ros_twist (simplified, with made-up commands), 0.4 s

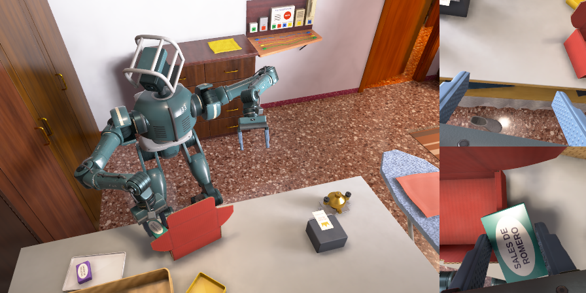R 588 -221 911, 20 4 -98, 24 -97 1, 50. L 462 247 1010, 67 -24 -70, -34 -94 0, 95. Base. Camera 1257 -236 1836, -69 29 -66, 42 91 -5

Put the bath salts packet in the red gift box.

right_twist: {linear: {x: 0.019, y: 0.231, z: -0.007}, angular: {x: 0.01, y: -0.01, z: -0.36}}
right_gripper: {position: 0.049}
left_twist: {linear: {x: 0.000, y: 0.000, z: 0.000}, angular: {x: 0.00, y: 0.00, z: 0.00}}
left_gripper: {position: 0.095}
cmd_vel: {linear: {x: 0.000, y: 0.000}, angular: {z: 0.000}}
